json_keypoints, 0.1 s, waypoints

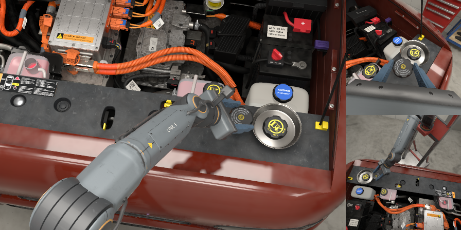R 827 185 93, 65 -15 -74, -22 -98 0, 71. Camera 405 -62 1201, 22 31 -93, 81 -59 -1
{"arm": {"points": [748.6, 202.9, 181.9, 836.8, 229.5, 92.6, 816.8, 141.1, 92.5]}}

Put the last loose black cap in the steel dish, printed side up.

{"arm": {"points": [767.0, 182.1, 190.1, 853.0, 207.1, 100.6, 838.6, 127.9, 100.8]}}
